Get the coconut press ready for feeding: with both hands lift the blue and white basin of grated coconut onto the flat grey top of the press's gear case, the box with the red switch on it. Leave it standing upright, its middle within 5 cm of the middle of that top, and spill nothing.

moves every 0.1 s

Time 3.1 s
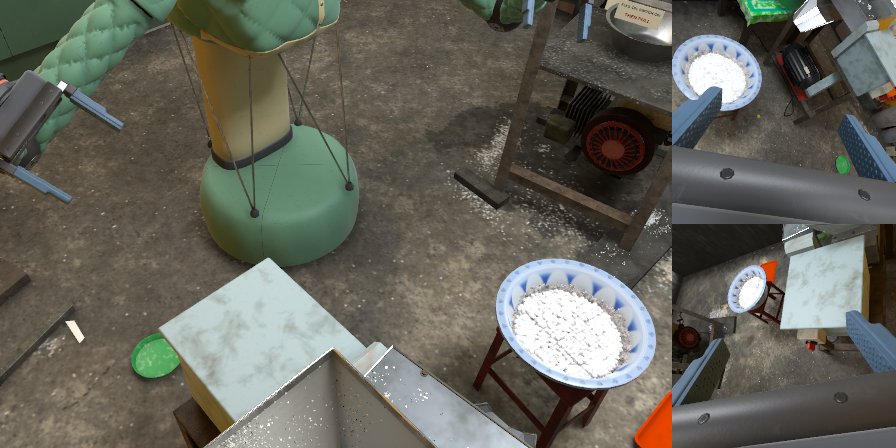C547 R419633401579558482455536419110e334692485 L607646514487559420404473495110e620701648

R500498502 L500499501
R505500503 L501502500
R513503506501501500500 L503507498500499501500
R524508510502503500500 L505514495501498502500
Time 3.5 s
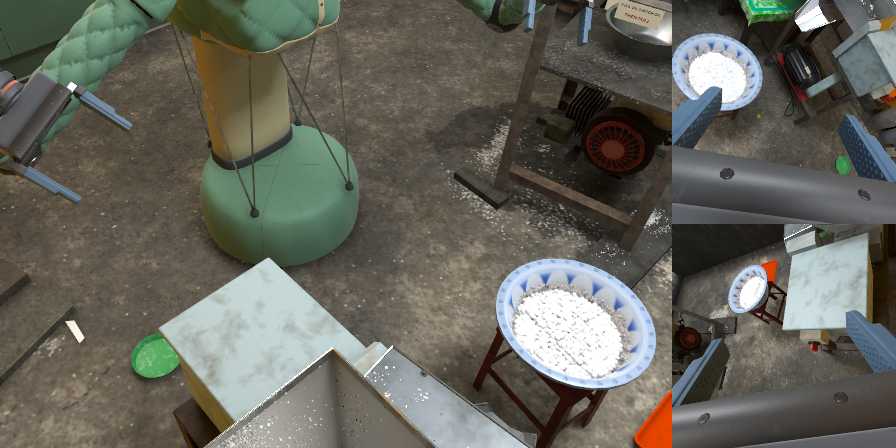C547 R423634402579558482454537420110e334693485 L607649513487559421404472494110e619701648

R533511512502504500500 L507520492501498503500
R541515514502504500500 L508525489501498504500
R547518516503505499500 L510528487501497505500
R549520517503505499500 L511529487501497505500
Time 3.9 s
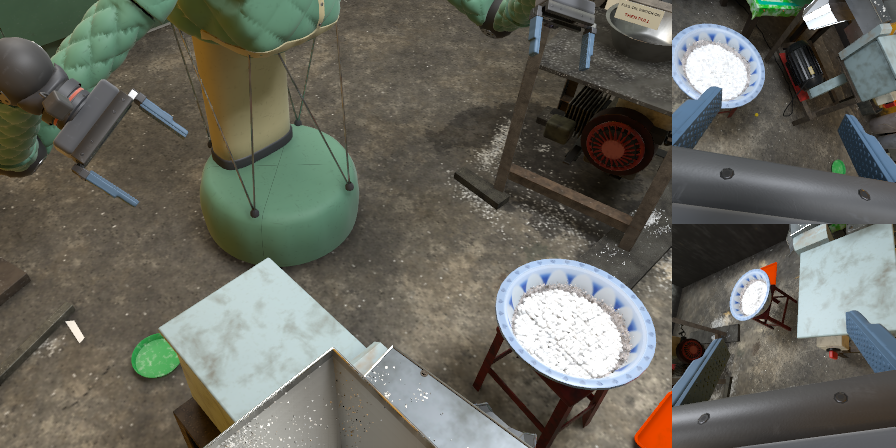C547 R439640407578559479449540424110e335695486 L611658508486560421406467491110e616706648

R549521516503505499500 L511530487501497504500
R548521515503505499500 L511529487501497504500e489514493
R548522515503504499500 L511529487501497504500e489513492
R548523514503504499500 L512530487502497504500e489512493
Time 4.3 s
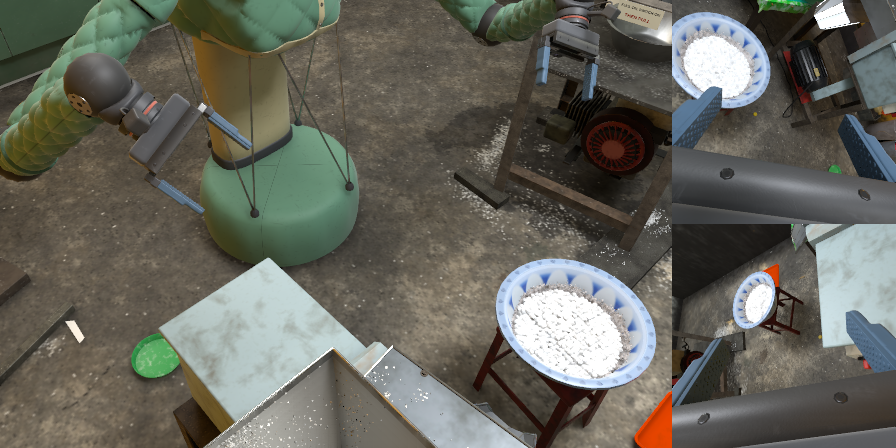C547 R462652414577559477444545430110e338696484 L616673501486561422409461486110e611711646

R549524513503505500500 L513529487502497504500
R548524513503505500500e518504486 L513528487501497504500
R547525512503504499500 L513528488501497503500
R547527511503504499500 L513529487501497503500
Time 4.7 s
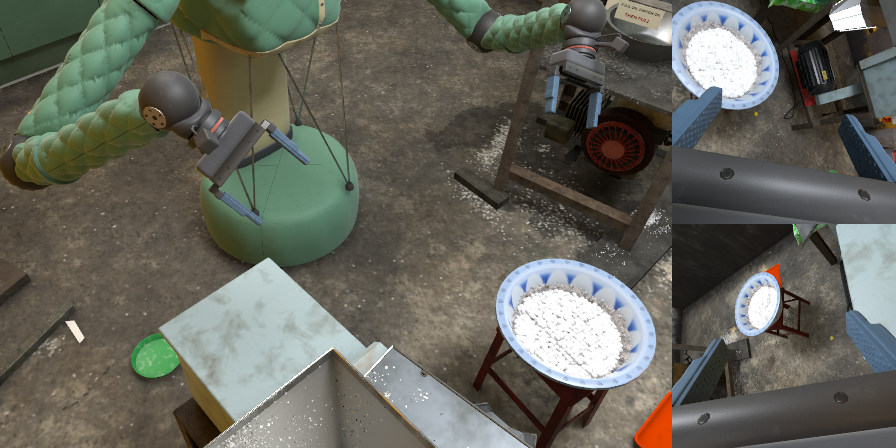C547 R480662418576560474440548436110e345698479 L621685496485562423412456482110e608715644

R546526510503504499500 L513528487501497504500
R546527510503504500500 L513528487501497504500
R546528509503504500500 L514528487501497503500
R547529508502504499500 L515528487501497503500
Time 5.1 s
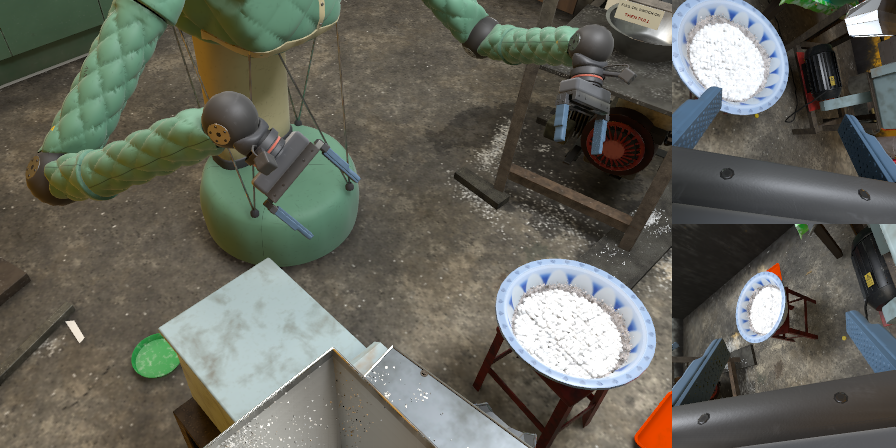C547 R503676422574561473436551442110e358704475 L627699489485563423416452477110e605718641

R546530508502504499500 L515528487501497503500
R545531507502504500500 L515527487501498503500e492507485
R544531506502504500500 L515527487501498503500
R543532505502504499500 L515527487501498503500
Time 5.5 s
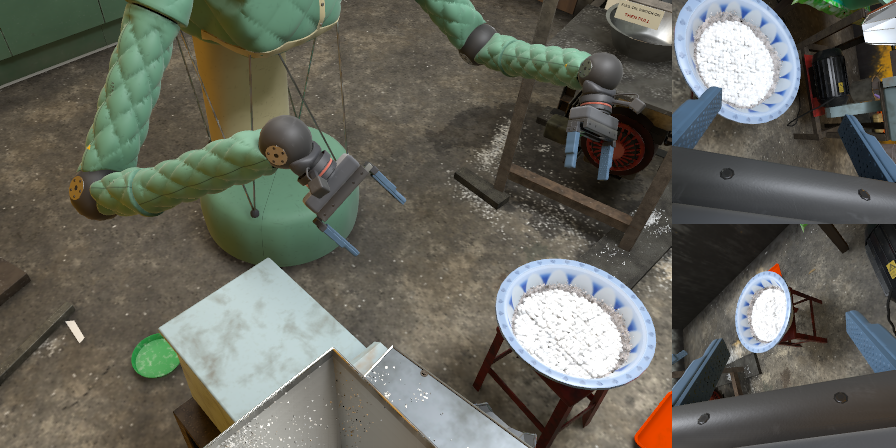C547 R522690424573562470433553448110e376715475 L634711483484563424419448473110e602720636

R543533505503504499500 L516526487501497503500
R543534504502503500500 L516527487501497503500
R543535504502503500500 L517527487501498502500
R541535503502503499500 L517526487500498502500
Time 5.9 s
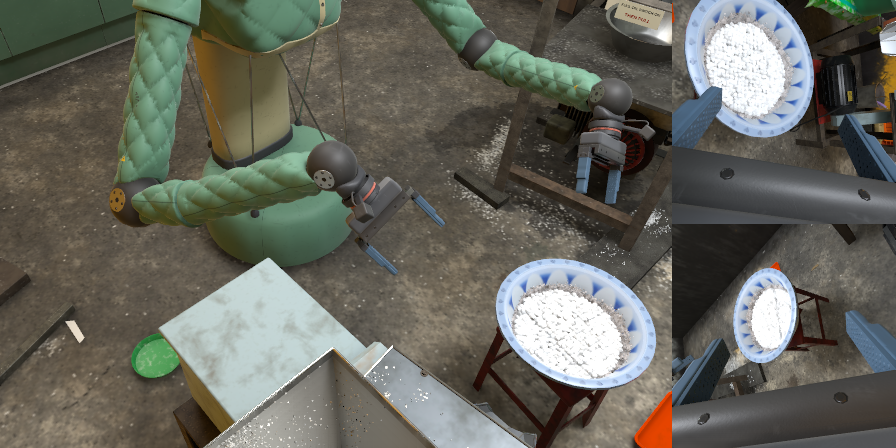C547 R541705426572563469431556453110e392725479 L641724477484564425422445470110e601721631

R542536502502503499500 L517526487500498503500
R541536500502503500500 L517526487501498502500
R539536500501503500500 L518525488501498502500e496499477
R538537500501503500500 L517525487501498502500e495499476
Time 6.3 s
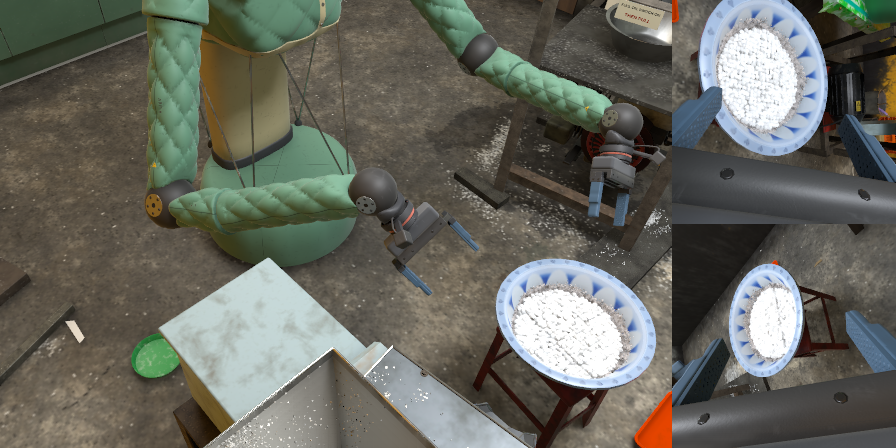C547 R558722426570563468430557458110e408732485 L649736471483564425425442468110e599721623

R539539499502503500500 L518525487501498502500e497497475
R538538497 L519524487
R538540497501502499500 L519526487501498501500
R535539496501503499500 L519524487501498501500
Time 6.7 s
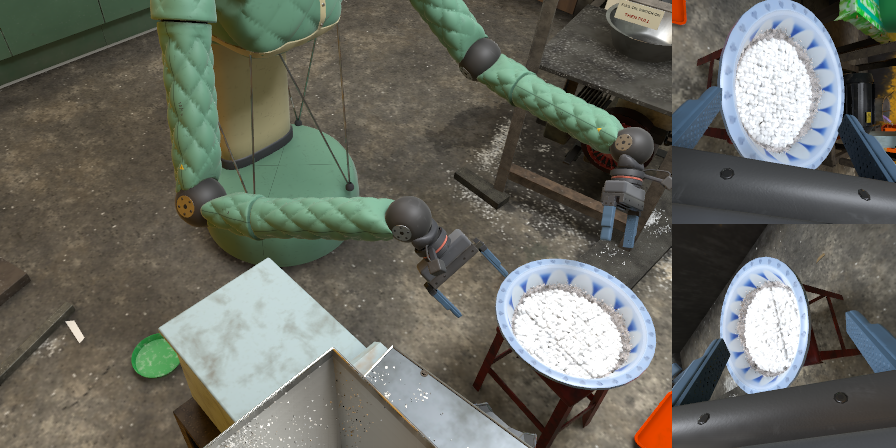C547 R575739424570564467428558461110e423736490 L657747465483564425427441465110e599719614

R536540496 L519523487500499501500
R533536495501501500500 L518522489500499501500
R528533495501501500500 L516519490
R520525496 L512513492
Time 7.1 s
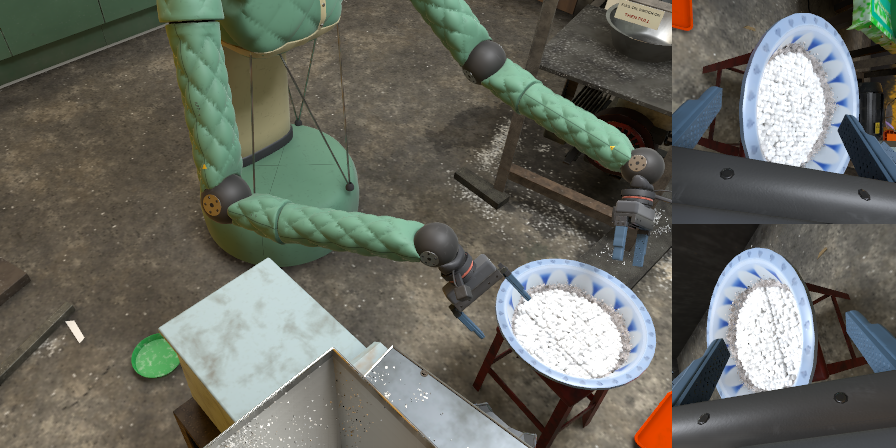C547 R589755422569565467428559464110e437737494 L665757460483564425429440465110e599715605

R514517497 L508508495
R507507498 L504504497
hold
R499499500
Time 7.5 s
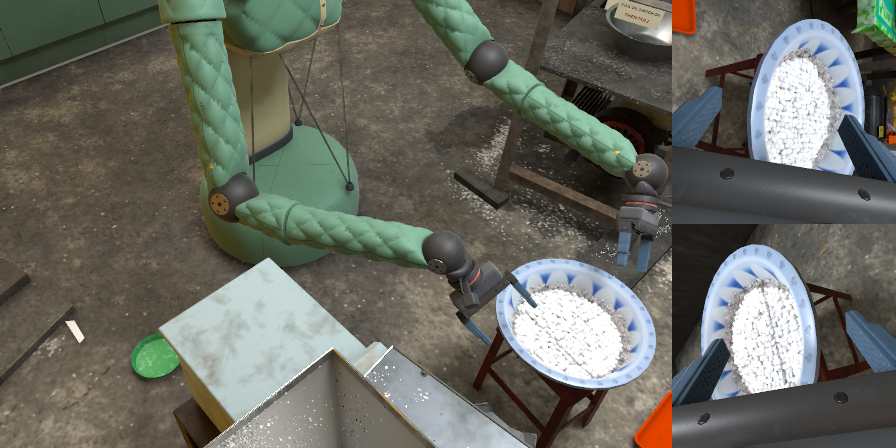C547 R592759422569564467428559463110e441737495 L666759459483564425428440465110e600713601

R499499500 L499498501
hold
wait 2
R499497500 L499496500
hold
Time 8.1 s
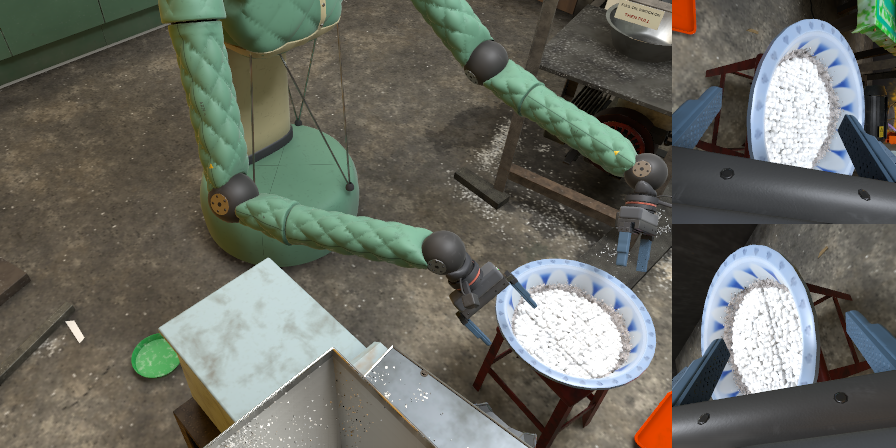C547 R592758421569564467428559464110e441737495 L666759459483564425428440465110e600714601

hold
R499498501
hold
R500500500 L499499500
R503508498 L500507497
R507518496 L500517493
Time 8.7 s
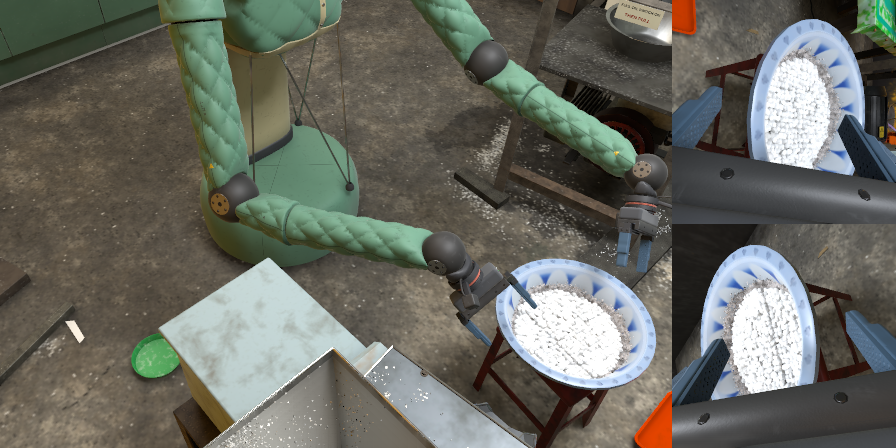C547 R592760421569564467428559464110e441737495 L666760458483564425428440465110e599713600

R512530494 L498530487
R517537492500501500465 L496537482500500500465
R516532491 L495531481
R514521493500500499460 L495521485501500500460
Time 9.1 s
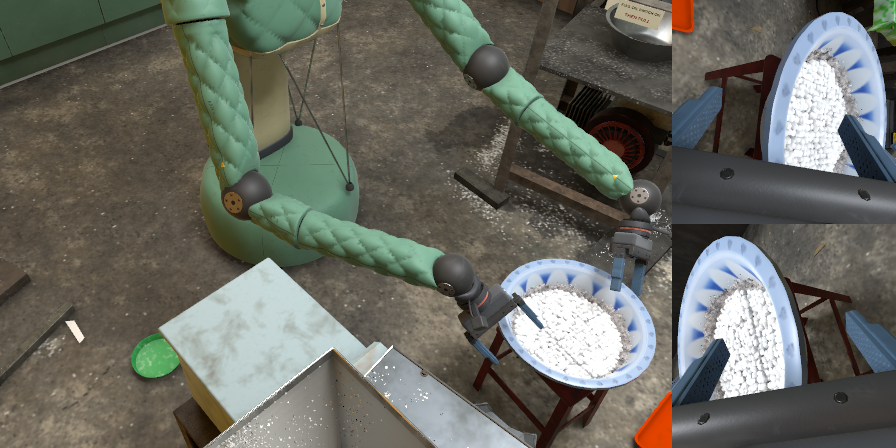C547 R598773418569565466427559464110e449736496 L666773452483564425429439465110e596709588

R509511495500500499460 L496510490500499500460
R506504498499500500467 L497504495500499500467
R503500500 L499501499
hold
